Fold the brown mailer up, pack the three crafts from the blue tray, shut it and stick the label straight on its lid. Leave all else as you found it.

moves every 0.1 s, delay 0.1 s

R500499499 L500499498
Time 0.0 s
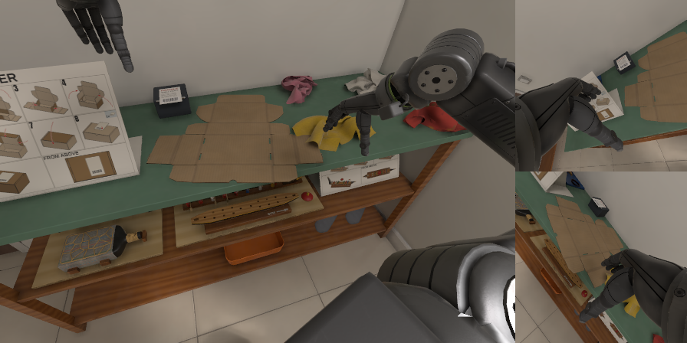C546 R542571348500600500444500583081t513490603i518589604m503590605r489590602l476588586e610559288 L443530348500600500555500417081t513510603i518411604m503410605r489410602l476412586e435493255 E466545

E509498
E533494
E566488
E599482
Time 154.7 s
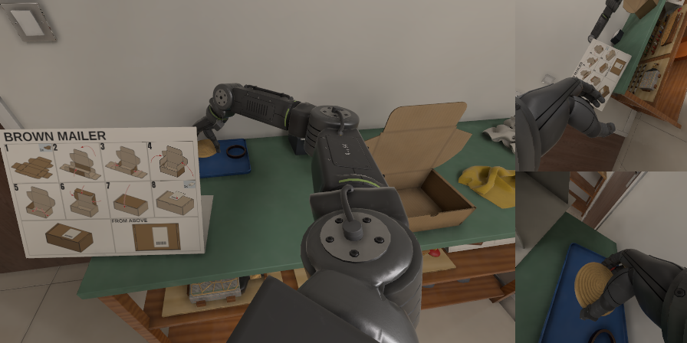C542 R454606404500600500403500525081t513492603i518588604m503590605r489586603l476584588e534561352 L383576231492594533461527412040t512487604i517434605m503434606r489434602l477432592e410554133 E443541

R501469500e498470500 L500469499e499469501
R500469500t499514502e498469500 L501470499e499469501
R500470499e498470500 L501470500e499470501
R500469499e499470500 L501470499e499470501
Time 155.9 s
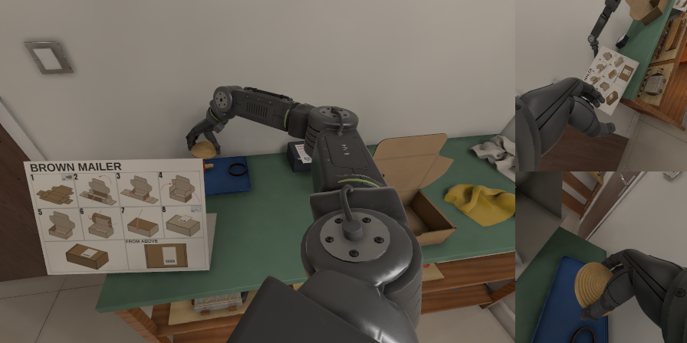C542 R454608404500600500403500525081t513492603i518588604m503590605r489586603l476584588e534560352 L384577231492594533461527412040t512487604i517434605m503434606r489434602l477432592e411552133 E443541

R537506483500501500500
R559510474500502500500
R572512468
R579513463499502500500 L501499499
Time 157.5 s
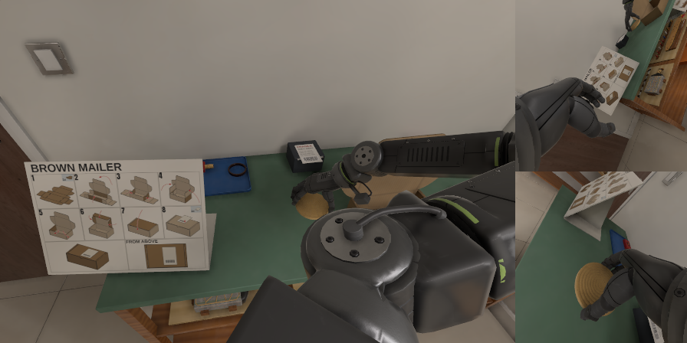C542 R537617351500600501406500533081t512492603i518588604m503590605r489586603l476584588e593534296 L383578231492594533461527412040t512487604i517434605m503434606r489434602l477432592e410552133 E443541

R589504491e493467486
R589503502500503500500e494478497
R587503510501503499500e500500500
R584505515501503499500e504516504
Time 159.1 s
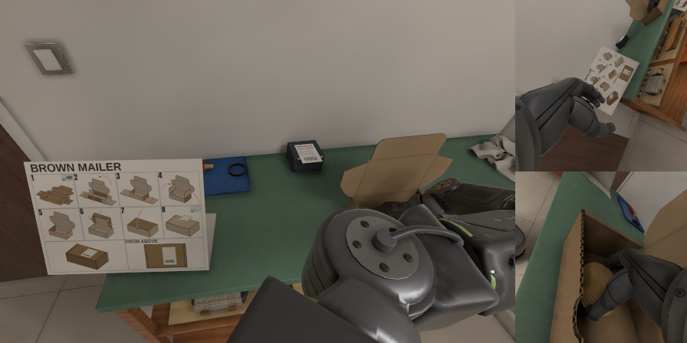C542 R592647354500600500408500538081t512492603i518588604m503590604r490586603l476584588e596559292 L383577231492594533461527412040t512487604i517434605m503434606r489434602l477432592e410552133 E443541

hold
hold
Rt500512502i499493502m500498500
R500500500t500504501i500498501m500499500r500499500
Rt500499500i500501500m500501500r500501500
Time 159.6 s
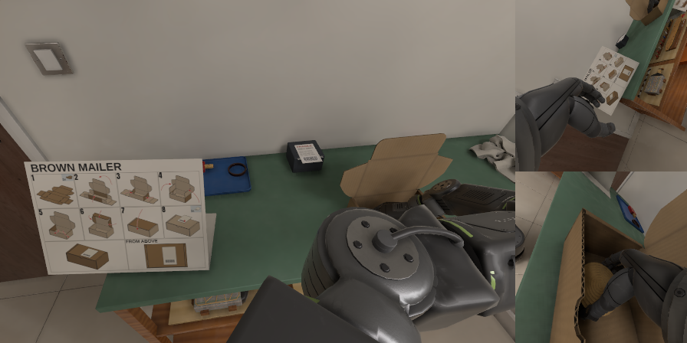C542 R592647354499600500408499539081t512492603i518589604m503590604r489586603l476584588e596560292 L383577231492594533461527412040t512487604i517434605m503434606r489434602l477432592e410552133 E443541

R500499500t500499499i500501499l500501499
R500497500m500501500r500501500
R500492500
R500477499
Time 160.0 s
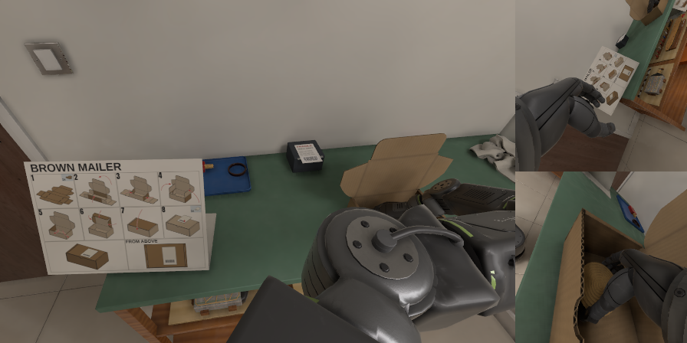C542 R592646354500600500408500538081t513490602i517590603m503591604r489588603l476585587e596559292 L383577231492594533461527412040t512487604i517434605m503434606r489434602l477432592e410552133 E443541

R500460498l500499501e504469490
R500443496t500501501e503458486
R495434494l500500501e501450483
R477437491e497443483
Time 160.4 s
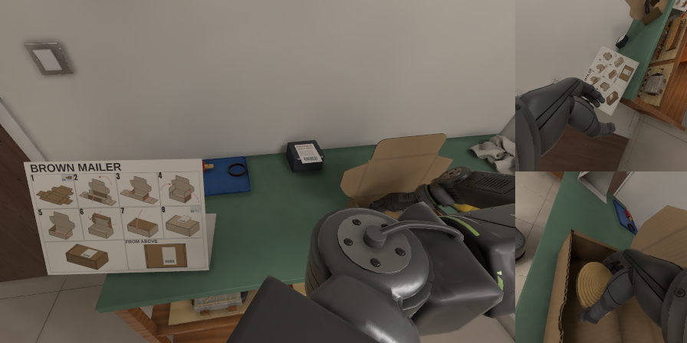C542 R592634353500600500408500539081t513491602i517590603m503591604r489588603l476584588e597551289 L383577231492594533461527412040t512487604i517434605m503434606r489434602l477432592e410552133 E443541

R455448487t500498500i500501500m500501500r500505498l500506497e489430492
R434467483500500501500t500496499i500502500m500502500r500506498l500506496e484432502
R420483482t500495498i500502499m500502499r500505498l500506496e482443509
R412494485499503501500m500502499e487465509
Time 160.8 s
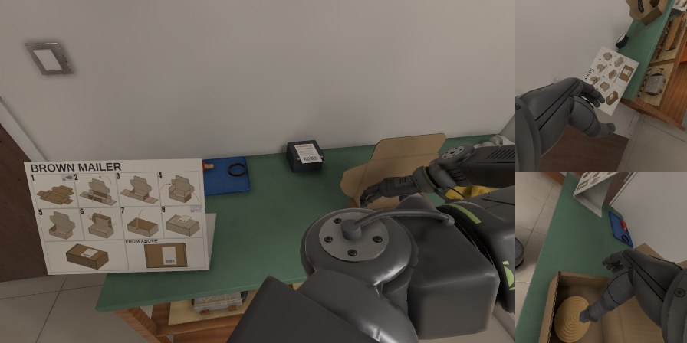C542 R578618350501600500408501538081t513489602i517592603m503592604r489592601l477587586e594531286 L383577231492594533461527412040t512487604i517434605m503434606r489434602l477432592e410552133 E443541

R409497491499505501500i500501499r500501499e491483512
R409498501500507501500t500499500e493492521
R410497512501509501500t500499500e487493539
R413497525501511501500e476489560
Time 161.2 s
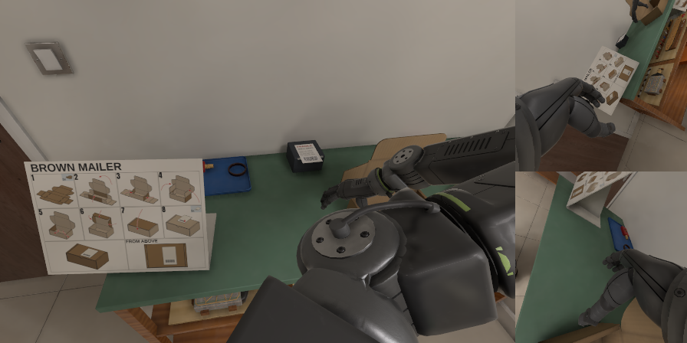C542 R550617348502600499410502543081t513486601i517593602m503594603r489594600l477587586e591521291 L383577231492594533461527412040t512487604i517434605m503434606r489434602l477432592e410552133 E443541

R416498537501513502500e459483576
R422500549501514503500
R429502558501515503500
R436503565501516502500e426490573
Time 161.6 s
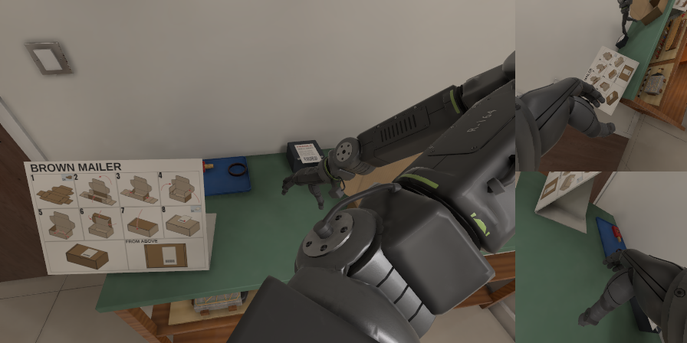C542 R525616360502600499417502555081t513486601i518593602m503594603r489594600l477588586e579516312 L383577231492594533461527412040t512487604i517434605m503434606r489434602l477432592e410552133 E443541

R440504569501517502500e421495565
R442504571501517502500l500502499e419501555
R442504572502517502500e420507546
R442504573502516502500e422514538
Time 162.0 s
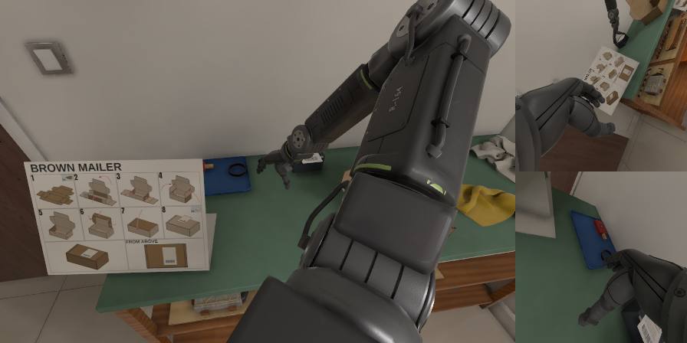C542 R506618382502600499428502569081t513486601i518593602m503594603r489594600l477589585e555513334 L383577231492594533461527412040t512487604i517434605m503434606r489434602l477432592e410552133 E443541

R442504572502516502500l499503498
R444507570501516502500
R448511564501515502500
R462523548501511502500
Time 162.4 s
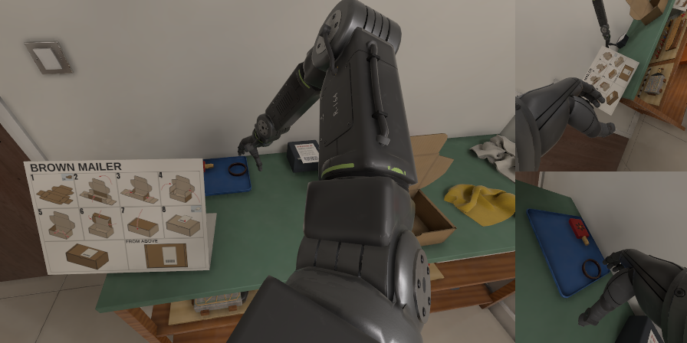C542 R489619405502600499441502581081t513486601i518593602m503594603r489594600l476591583e532518345 L383577231492594533461527412040t512487604i517434605m503434606r489434602l477432592e411552133 E443541

R477532529502507502500l500501499
R490528514
R498517505502502501500
R500506502l499503498
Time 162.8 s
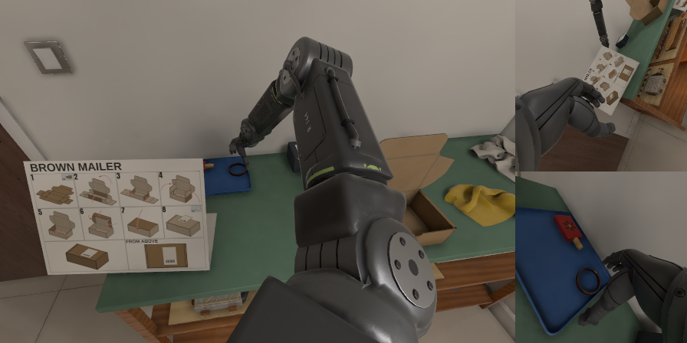C542 R481628415500600499448501585081t513486601i518593602m503594603r489594600l477590584e521531350 L384577231492594533461527412040t512487604i517434605m503434606r489434602l477432592e411552132 E443541

hold
hold
Rl500500499
R501500500t500505502i500496502m500495502r500495502l501492505
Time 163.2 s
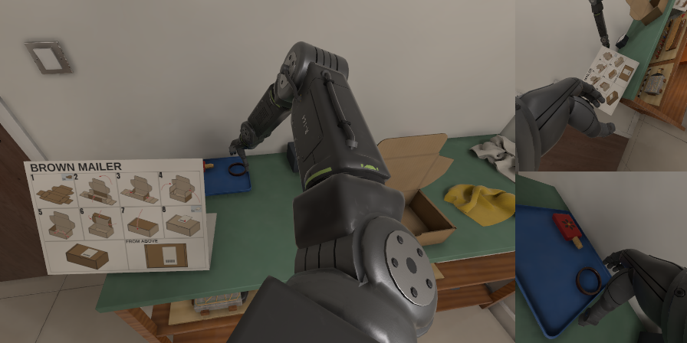C542 R481629416500600500448500585081t513486601i518593602m503594603r489594600l476593582e520532351 L384577231492594533461527412040t512487604i517434605m503434606r489434602l477432592e411552133 E443541

R501501500t500510503i500490503m500489502r500489502l501488507
R501502500t500511503i500490503m500489502r500489502l500491506
R501502501i500492502m500490501r500490501l500494503
R501503501i500492501m500489501r500489500l500497502
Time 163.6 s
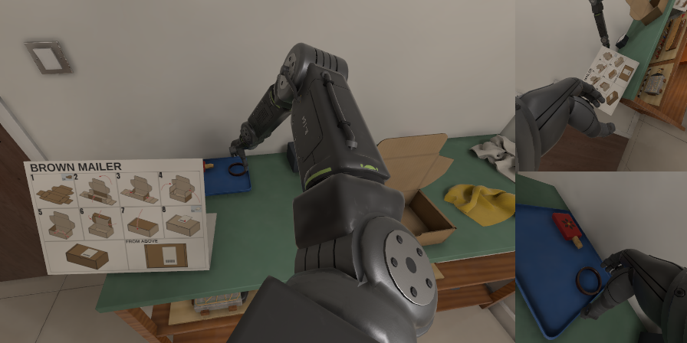C542 R481630416500600500448500585076t513495604i517584605m503583605r489583602l477583589e520533351 L384577231492594533461527412040t512487604i517434605m503434606r489434602l477432592e411552133 E443541

R501503501i500488500m500488500r500488500l500493503
Rt500501500i500488500m500488500r500488500l500490502
R501501500t500506500i500489500m500488500r500488500l500486502
Rt500511500i500489500m500495500r500495500
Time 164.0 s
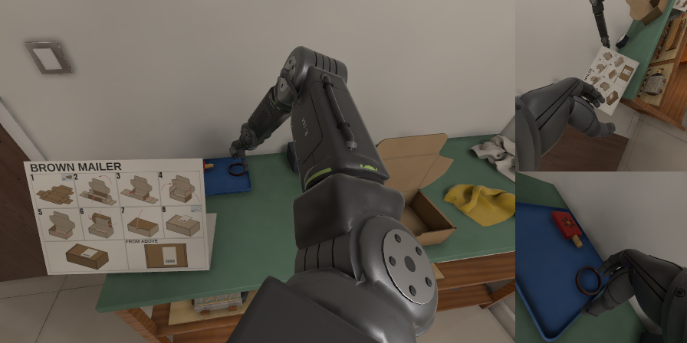C542 R481631416500600500448500585060t513498604i517571605m503569605r489569602l477573592e520534351 L384577231492594533461527412040t512487604i517434605m503434606r489434602l477432592e411552133 E443541

Rt500512500i500495500m500495500r500495500
Rt500512500i500495500m500497500r500497500l500497500
Rt500502500i500499500m500499500
Rt500504500i500495500m500497500
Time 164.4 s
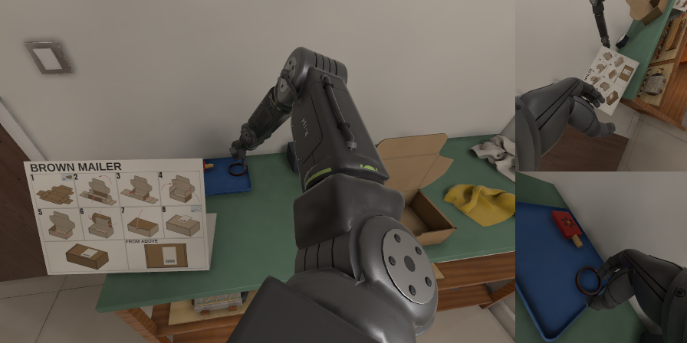C542 R481631416500600500448500585039t513511605i517563605m503563605r489563602l477565592e520535351 L384577231492594533461527412040t512487604i517434605m503434606r489434602l477432592e411552133 E443541

Rt500502500i500499500m500499500
Rt500505500
R500498498t500503500i500500499m500499500
Rt500507499i500497499m500498499
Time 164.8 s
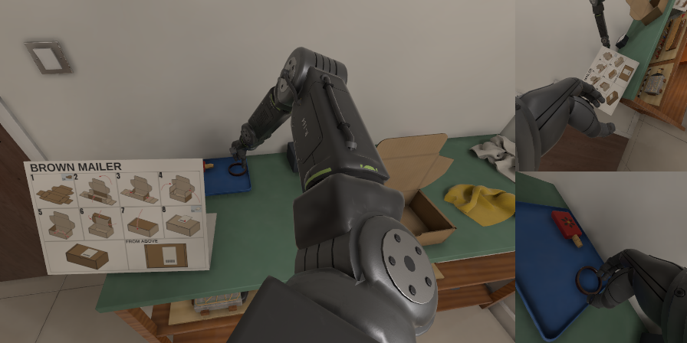C542 R481631416500600500448500585034t513514605i517561605m503562605r489562602l477564592e520535351 L384577231492594533461527412040t512487604i517434605m503434606r489434602l477432592e411552133 E443541

Rt500502500i500501500m500500499
Rm500501500
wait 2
R501502499 L501502499
R501508499e500510500 L501508499e499510501
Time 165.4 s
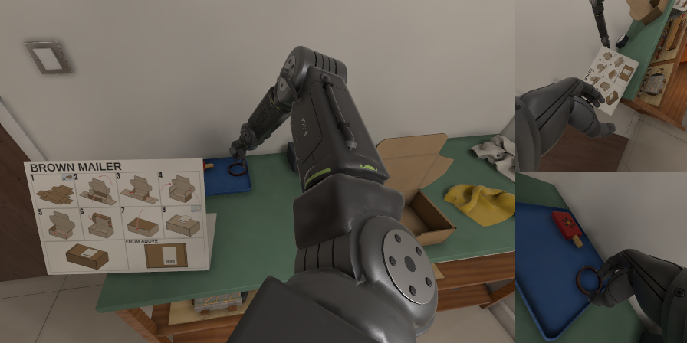C542 R481631416500600500448500585032t513517605i517562605m503562605r489562602l477564592e520534351 L384577231492594533461527412040t512487604i517434605m503434606r489434602l477432592e411552133 E443541

R501517499e500519500 L501518499e499520501
R501526500e500528500 L500526499e499529501
R500531500e499532501 L500531499e499531501
R500532500e499533501 L500532499e499529501
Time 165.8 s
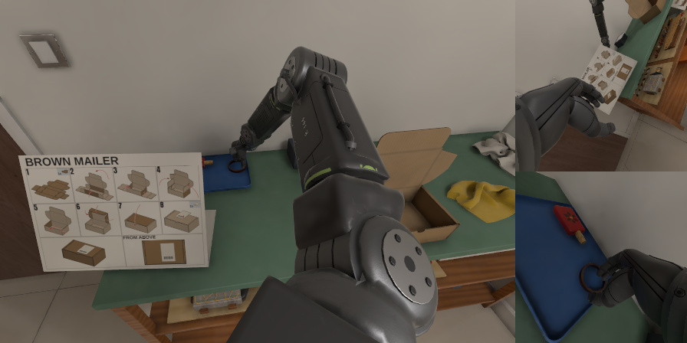C542 R481631416500600500448500585032t513517605i517562605m503562605r489562602l477564592e520533351 L383577231492594533461527412040t512487604i517434605m503434606r489434602l477432592e411551133 E443541

R500528499e500529500 L501528499e499528501
R501519499e500521499 L501519499e499524501
R501509499 L501510499
hold
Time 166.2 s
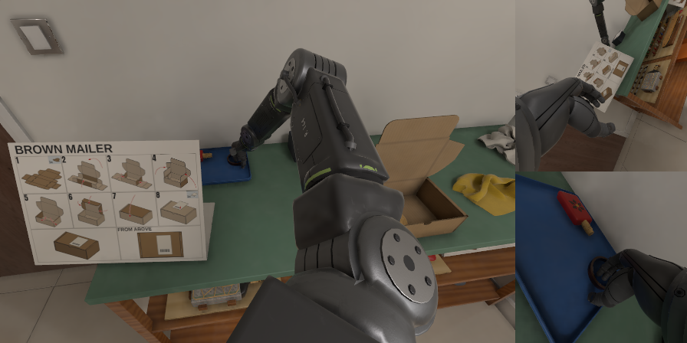C542 R481631416500600500448500585032t513517605i517562605m503562605r489562602l477564592e520534351 L383578231492594533461527412040t512487604i517434605m503434606r489434602l477432592e411552133 E443541

hold
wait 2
Rt500505500i500495500m500495500r500495500l500496500
hold
Rt500505500m500495500r500495500l500496500
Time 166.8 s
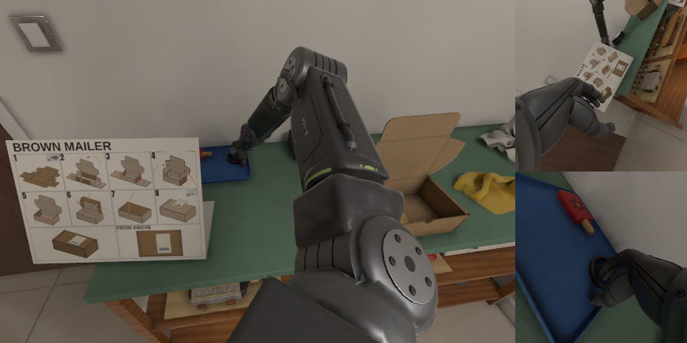C542 R481631416500600500448500585031t513518605i517561605m503561605r489561602l477563592e520534351 L383577231492594533461527412040t512487604i517434605m503434606r489434602l477432592e411553133 E443541

Rt500505500i500495500m500495500r500495500l500495500
Rt500504500i500495500m500495500r500495500l500495500
Rt500504500i500495500m500495500r500495500l500495500
Rt500504500i500495500m500495500r500495500l500494500
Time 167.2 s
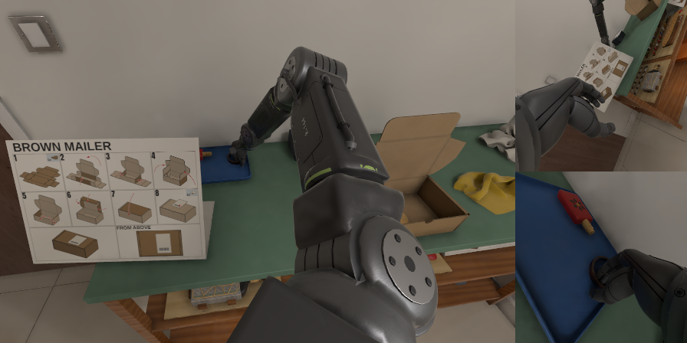C542 R481631416500600500448500585017t513524605i517554605m503554605r489554602l477557592e520534351 L383577231492594533461527412040t512487604i517434605m503434606r489434602l477432592e411553133 E443541

Rt500505500i500495500m500495500r500495500l500494500
Rt500505500i500495500m500495500r500495500l500494500
Rt500505500i500495500m500495500r500494500l500494500
Rt499500500i500495500m500495500r500499500l500494500
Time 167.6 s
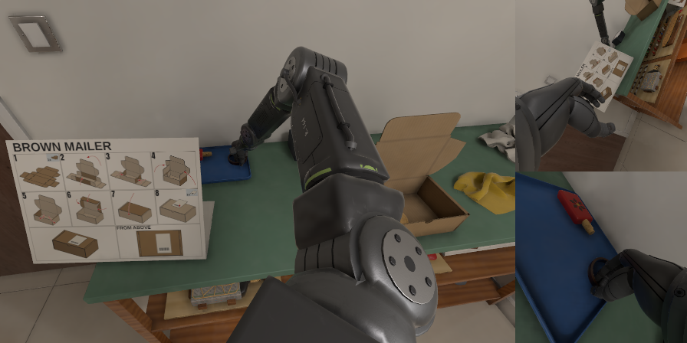C542 R481631416500600500448500585007t513529605i517548605m503548605r489549603l477550592e520534351 L383577231492594533461527412040t512487604i517434605m503434606r489434602l477432592e411553133 E443541

Rt500502500i500495500r500498499l500495500
Rt500508498i500498499m500500499r501497499l501496500
Rt501513496i500496498m500499499
Ri500496497m500500499
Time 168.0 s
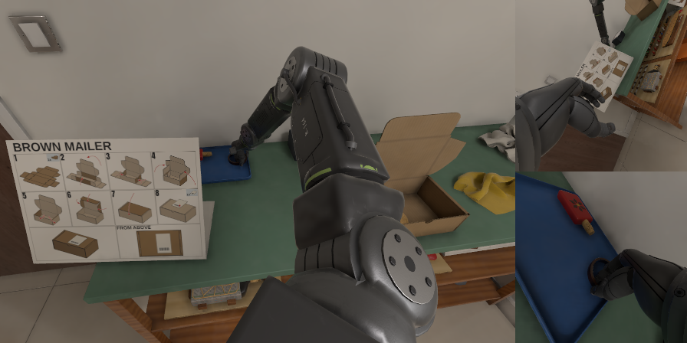C542 R481631416500600500448500585003t513529605i518545606m503544605r489548603l476544592e520534351 L383577231492594533461527412040t512487604i517434605m503434606r489434602l477432592e411553133 E443541

Rr500497499
hold
R501499499t500510496i499495497m500499499
Ri499494498r500496498
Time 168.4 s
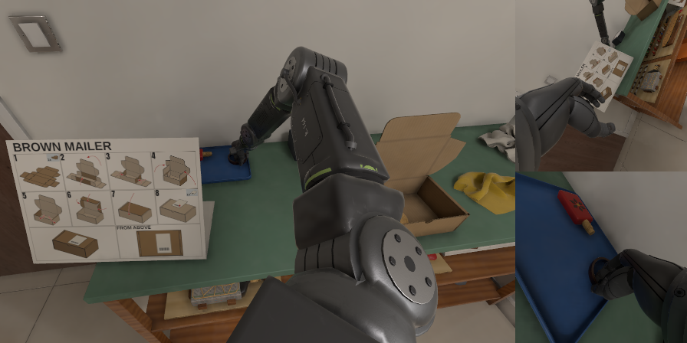C542 R481631416500600500448500585002t514531605i518547606m503545605r489548603l477543592e520534351 L383577231492594533461527412040t512487604i517434605m503434606r489434602l477432592e411553133 E443541

Rt500509497
hold
Rr500498499
R501497499
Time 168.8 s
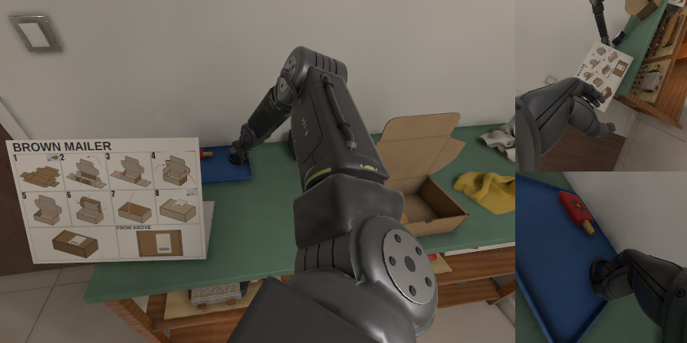C542 R481631416500600500448500585002t514531604i517547606m503545604r489547602l477543592e520534351 L383577231492594533461527412040t512487604i517434605m503434606r489434602l477432592e411553133 E443541

R501494499
R501489500
R500484500
R501479499
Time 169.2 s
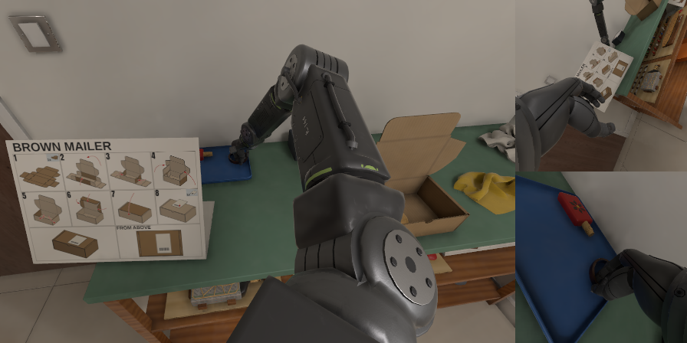C542 R481630416500600500448500585002t514531604i517547606m503545604r489547602l477543592e521533351 L383577231492594533461527412040t512487604i517434605m503434606r489434602l477432592e411553133 E443541

R500475499
R501477499
R500484499t499508497i500493497
hold
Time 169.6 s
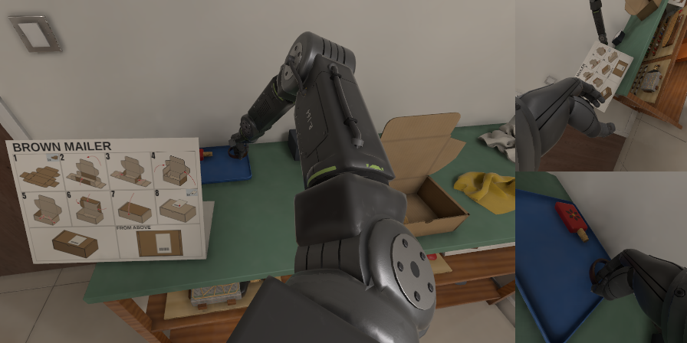C542 R481623416500600500448500585002t514531604i517547606m503545604r489547602l477543592e522528350 L383577231492594533461527412040t512487604i517434605m503434606r489434602l477432592e410553133 E443541

hold
hold
hold
hold
Re505503501
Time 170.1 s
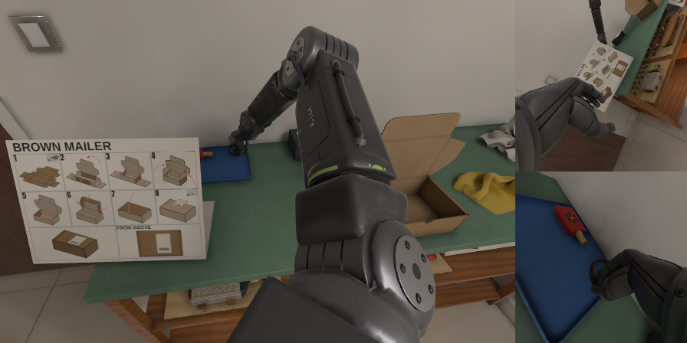C542 R481621416500600500448500585002t513531604i517546605m503544604r489547602l477543592e522527349 L383577231492594533461527412040t512487604i517434605m503434606r489434602l477432592e410553133 E443541

Re508504501
Re512507502
Re515508502
Re519511502
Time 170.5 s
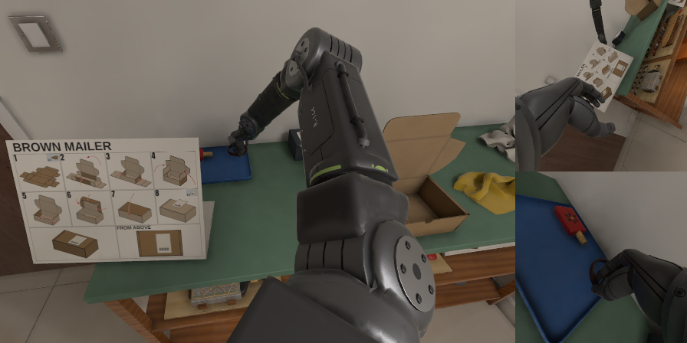C542 R481621416500600500448500585002t513531604i517546605m503544604r489547602l477543592e524528350 L383577231492594533461527412040t512487604i517434605m503434606r489434602l477432592e411553133 E443541

Re523515502
Re528521502
Re530526502
Re530529501
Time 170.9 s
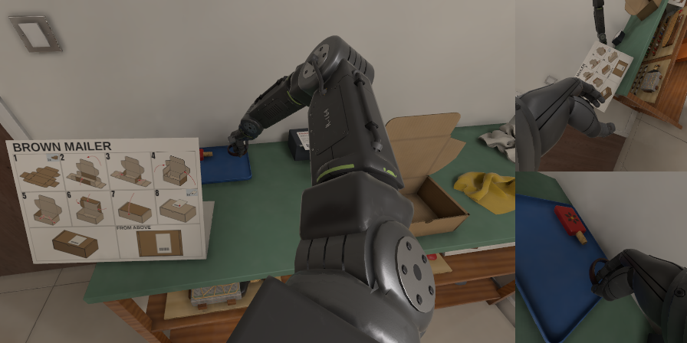C542 R481621416500600500448500585002t513531604i517546605m503544604r489547602l477543592e531532350 L383577231492594533461527412040t512487604i517434605m503434606r489434602l477432592e411553133 E443541

Re528531500
Rt498509497e524530499
R502486499
R503470498
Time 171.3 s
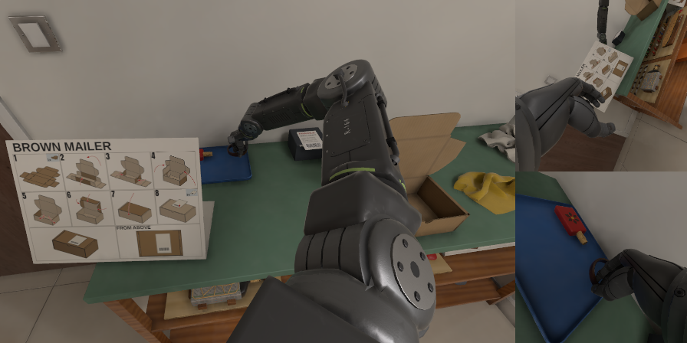C542 R481621416500600500448500585002t513531604i517546605m503544604r489547602l477543592e540541350 L383577231492594533461527412040t512487604i517434605m503434606r489434602l477432592e410553133 E443541

R509457483
R516455462t499510497
R522461441t499511496i500492497r501498499e563574467
R527469428t499513496m500498500e554588459
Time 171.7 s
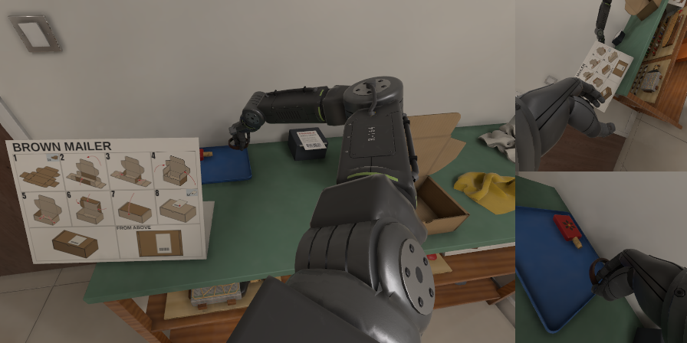C542 R483611412500600500448500586002t513531604i517546605m503544604r489547602l477543592e553547347 L383577231492594533461527412040t512487604i517434605m503434606r489434602l477432592e411553133 E443541

R535476423e547576452
R544482423m501498499e547553446
R553489426i499491497e547536440
R560495429e550522432
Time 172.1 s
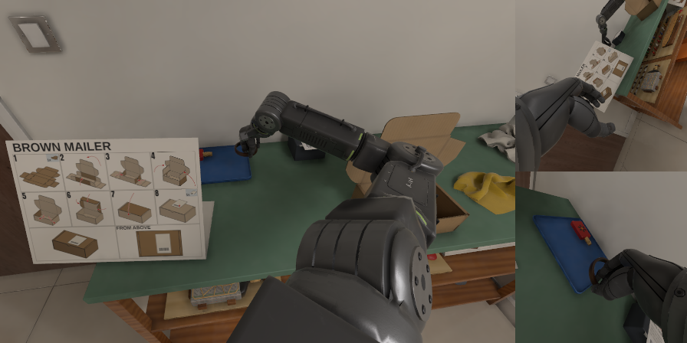C542 R492602389499600501448499585002t513531604i518546605m503544605r490548602l477543592e570573332 L383577231492594533461527412040t512487604i517434605m503434606r489434602l477432592e410553133 E443541

R564498431e546519424
R565500432e540518415
R567501436e532517406
R570503441e524513399
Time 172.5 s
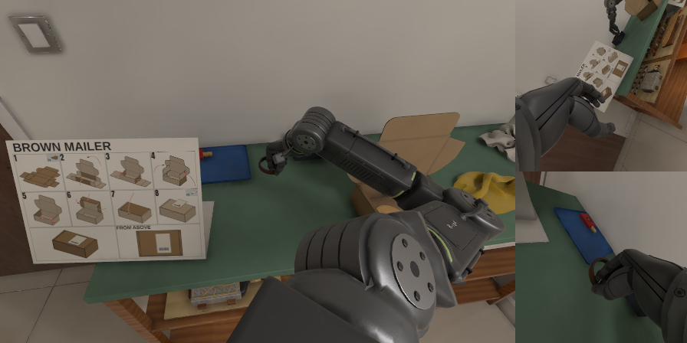C542 R511601368499600501448498586002t513531605i518546606m504544604r490548602l477543592e584581309 L383577231492594533461527412040t512487604i517434605m503434606r489434602l477432592e410553133 E443541

R576503451
R582504462
R586503474
R588504484
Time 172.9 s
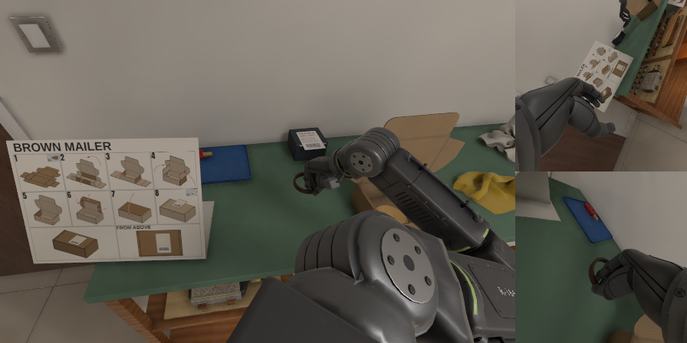C542 R535602351500600501448499586002t513531605i518546606m504544604r490548602l477543592e590585277 L383577231492594533461527412040t512487604i517434605m503434606r489434602l477432592e410553134 E443541

R588503493
R588504499
R586504506
R584505510
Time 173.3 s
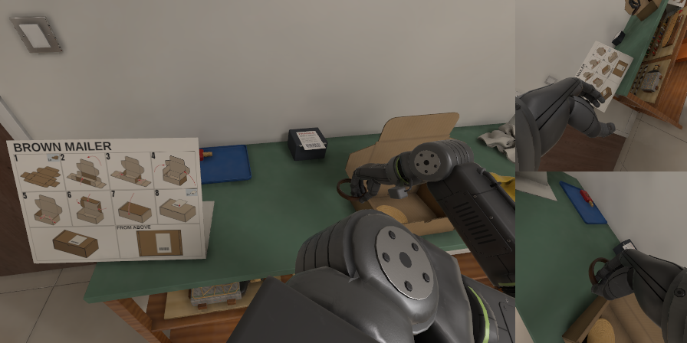C542 R563603348500600500448500585002t513531605i518546606m504544604r490548602l477543592e589583261 L383577231492594533461527412040t512487604i517434605m503434606r489434602l477432592e410553134 E443541

R573514512
R559527511t500513495i499491496r500498499
R539542508
R521551505
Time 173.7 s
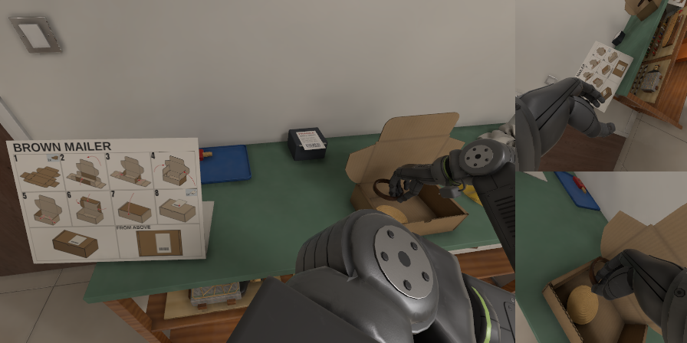C542 R587607351499600500448500585002t513531605i518546606m504544604r490548602l477543592e590582262 L383577231492594533461527412040t512487604i517434605m503434606r489434602l477432592e410553133 E443541

R509550503
R502542501
R500532501
R499525500
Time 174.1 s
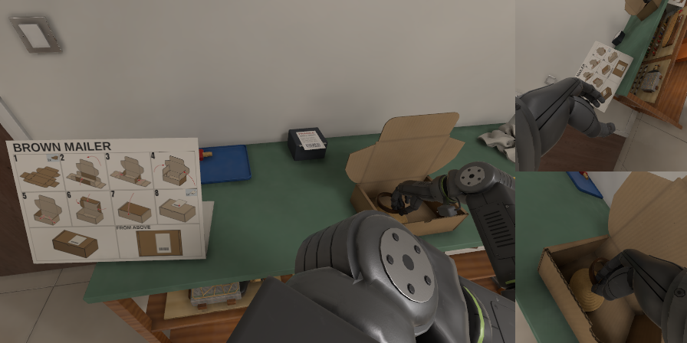C542 R592622352499600500448500585001t513531604i517546605m504544604r489548602l477543592e587588263 L383577231492594533461527412040t512487604i517434605m503434606r489434602l477432592e410553133 E443541

R500517500t500509497i500493497m499499500
Rt500508498r500499500
R500504500
Rt500509497
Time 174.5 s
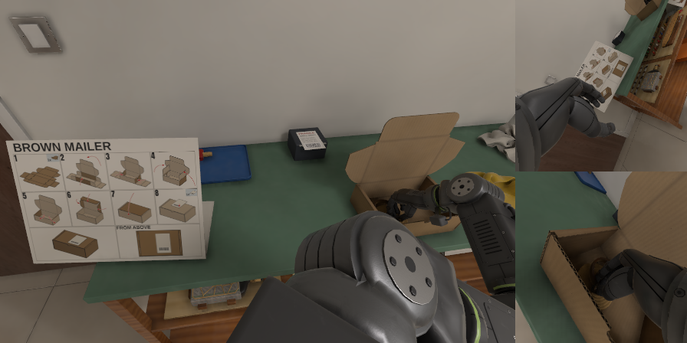C542 R592628352500600500448500585002t513531605i518546605m503544605r489548602l477543592e586590263 L383577231492594533461527412040t512487604i517434605m503434606r489434602l477432592e410553133 E443541

Ri499494498r500498499
hold
hold
hold
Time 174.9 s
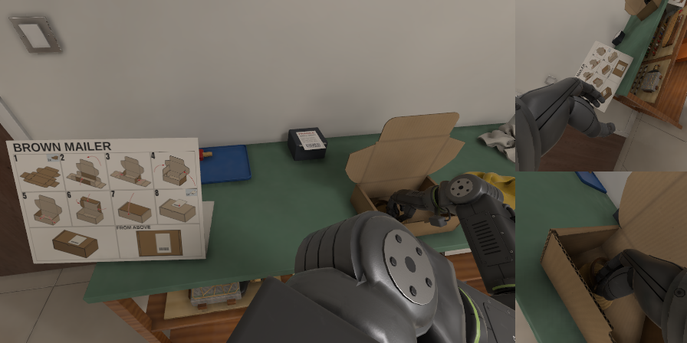C542 R592629352500600500448500585002t513531605i517546605m503544605r489548602l477543592e586590263 L383577231492594533461527412040t512487604i517434605m503434606r489434602l477432592e410553133 E443541

R500500501
hold
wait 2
Rt500508497
R500499500t500503499i500497499r500499500
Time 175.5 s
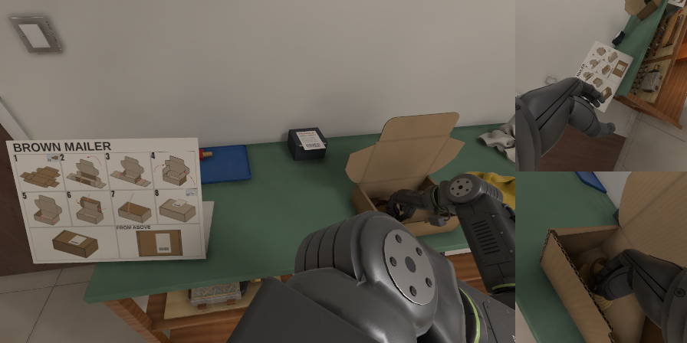C542 R592629352500600500448500585002t513531604i517546605m503544605r489548602l477543592e586590263 L383577231492594533461527412040t512487604i517434605m503434606r489434602l477432592e410553133 E443541

R500498500t500499500i500501500m500501500r500501500
Rl500501500
R500496500t500499500i500502500m500502500r500502500l500502500
R500492500t500498500i500502500m500503500r500503500l500503500
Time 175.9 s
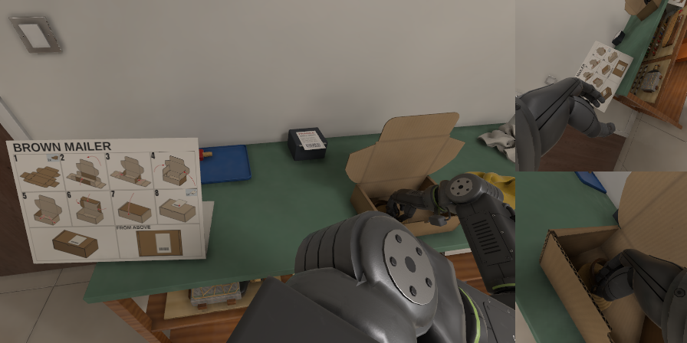C542 R592628352500600500448500585005t513529605i517548606m503545605r489549602l477543592e586590263 L383577231492594533461527412040t512487604i517434605m503434606r489434602l477432592e410553133 E443541

R500478500t500496500i500504500m500505500r500504500l500505500
R499461500t500491500i500509500m500511500r500509500l500515500
R496444499500500501500t500487500i500514500m500514501r501509500l500519500
R489437498500500504500t500483500i500517500m500518501r501513500l499517501
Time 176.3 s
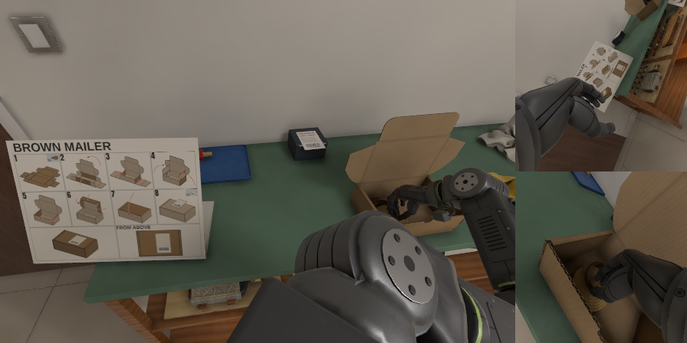C542 R592623352500600500448500585014t513525605i517552605m503551605r489554602l477549592e587588263 L383577231492594533461527412040t512487604i517434605m503434606r489434602l477432592e410553133 E443541

R468446492499500510500t500482500i500518500m500519501r500516500l499517500
R447462487499501517500t500481500i500518500m500519500r500520500l500516498
R429480483498501522500t500488500l501512497
R419491484498501523500l501508497
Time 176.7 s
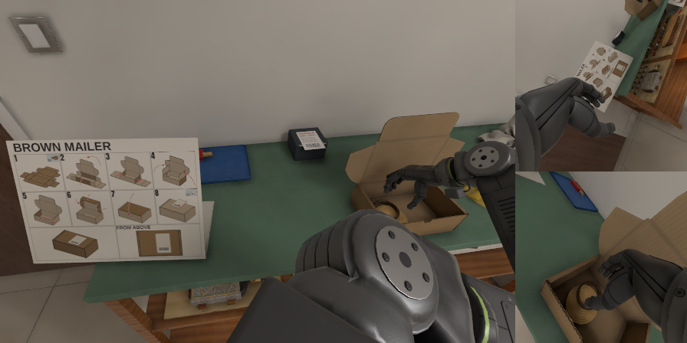C542 R584605350492600500449496586056t513505605i517574606m503573606r489572603l476573592e590583262 L383577231492594533461527412040t512487604i517434605m503434606r489434602l477432592e410553133 E443541

R414498491498500521500l500504498
R412500499499500516500
R411500510499500511500
R412500519
